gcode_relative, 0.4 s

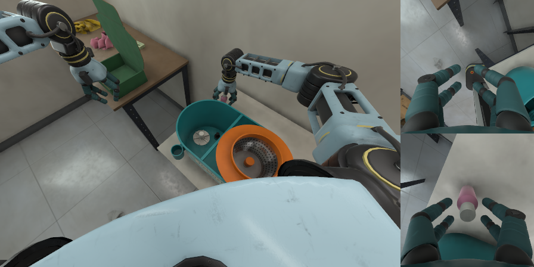R 552 -281 72, 0 0 -100, -46 -89 0, 51, tips 19 -34 131, 19 34 131, -19 34 131, -19 -34 131. L 548 195 251, 0 0 -100, -1 -100 0, 22, tips 19 19 131, 19 -19 131, -19 -19 131, -19 19 131. Base. Camera 117 -19 613, 45 -14 -88, -29 -96 0

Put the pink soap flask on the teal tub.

T1 G91 G1 X0.0 Y0.0 Z0.0 A0.0 B0.0 C0.0 S27.8
T1 M100 (thumb) 0.0 12.2 0.0
T1 M100 (index) 0.0 -12.3 0.0
T1 M100 (middle) 0.0 -12.2 0.0
T1 M100 (ring) 0.0 12.3 0.0
T2 G91 G1 X0.0 Y0.0 Z0.0 A0.0 B0.0 C0.0 S22.3
